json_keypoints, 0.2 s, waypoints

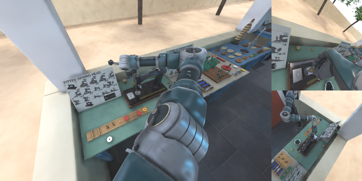R 442 -511 293, 1 0 -100, 33 -94 0, 7, tips 15 35 124, 24 56 125, 6 57 125, -10 42 56, -22 42 51. Base. Head -57 50. Camera 94 -71 796, 35 -53 -77, -84 -55 0
{"arm": {"points": [441.0, -511.4, 413.4, 437.3, -498.6, 293.4, 446.3, -523.8, 293.4], "thumb": [15.4, 34.8, 123.8], "index": [24.2, 56.3, 125.3], "middle": [6.2, 56.8, 125.0], "ring": [-10.4, 42.3, 56.0], "little": [-21.6, 41.7, 51.2]}, "base": [0.0, 0.0, 0.000], "head": [-0.990, 0.875]}

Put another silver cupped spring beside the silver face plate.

{"arm": {"points": [420.2, -545.7, 448.3, 417.8, -535.1, 328.4, 420.9, -554.8, 328.3], "thumb": [15.5, 44.0, 120.9], "index": [22.9, 52.6, 124.2], "middle": [6.0, 52.7, 123.3], "ring": [-10.7, 42.6, 55.6], "little": [-21.2, 41.7, 51.2]}}
